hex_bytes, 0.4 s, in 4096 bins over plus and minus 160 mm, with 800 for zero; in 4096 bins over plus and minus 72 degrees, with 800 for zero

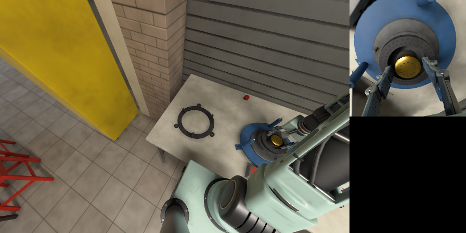R 529 593 220, 15 98 9, -52 0 86, 68. Base. Camera 711, 0 86 52, 100 0 0

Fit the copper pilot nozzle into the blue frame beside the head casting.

83B75B6787F98107E5826800800800
